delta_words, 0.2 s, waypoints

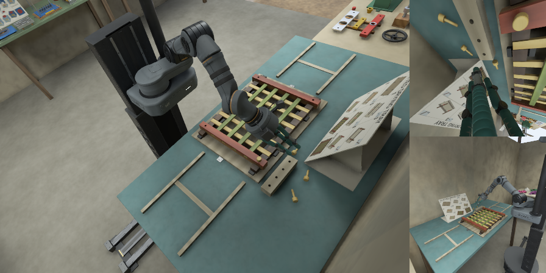R 184 770 502, 63 76 -15, -71 64 28, 30. Base. Camera 869, -15 78 61, 98 18 0

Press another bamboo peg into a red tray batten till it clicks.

R left 10 near 35 tipaway 5 cw 14 tipleft 8 B500500500
